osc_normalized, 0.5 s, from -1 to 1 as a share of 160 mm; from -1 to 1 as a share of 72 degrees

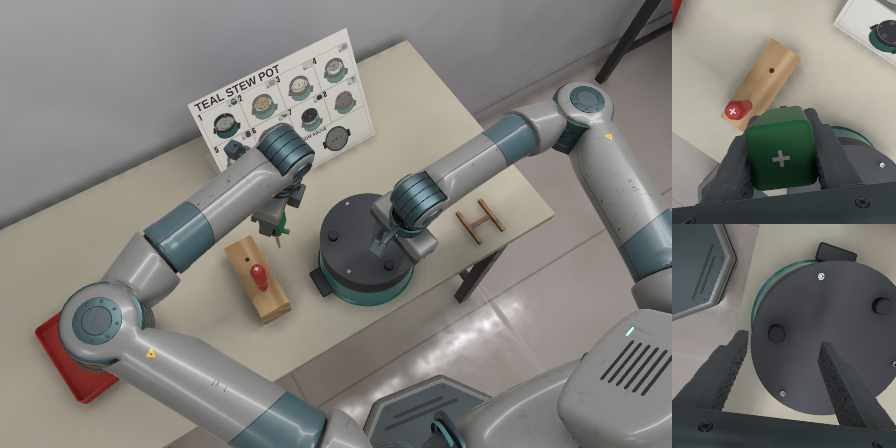R 464 59 209, 7 6 -100, 95 30 9, 72. L 585 267 293, 13 16 -98, 79 -61 0, 42. Base. Camera 121 308 1227, 40 -15 -91, -36 -93 0

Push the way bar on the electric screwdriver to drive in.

[0.056, 0.068, 0.160, 0.472, 0.000, -0.264, -0.12, -0.154, -0.398, 0.176, 0.002, -0.006, -0.540, 0.50, 0.000, 0.000, 0.000]
